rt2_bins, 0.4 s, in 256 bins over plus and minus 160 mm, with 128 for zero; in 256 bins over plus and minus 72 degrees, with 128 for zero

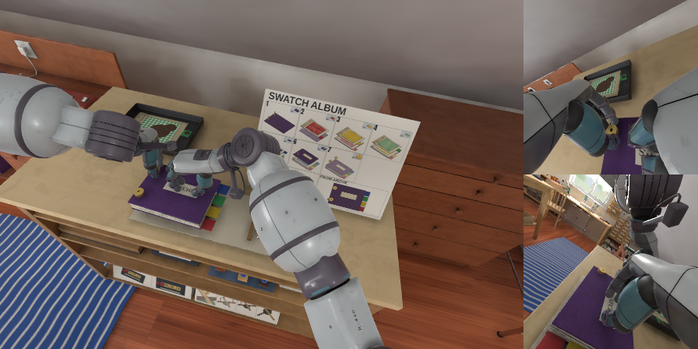R 695 1 99, -4 28 -96, -13 95 28, 25, tips 21 35 153, 30 81 154, 6 81 154. L 722 125 94, 0 1 -100, -82 -58 0, 17, tips 21 -37 153, 33 -75 155, 9 -76 154. Base. Camera 369 -301 672, 61 19 -77, 37 -92 7

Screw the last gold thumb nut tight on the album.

0 128 128 128 128 128 128 190 127 128 129 128 128 128 128 128 128 128 128 128 128 129 51 251 128 126 128 128 130 127 128 130 127 128 128 128
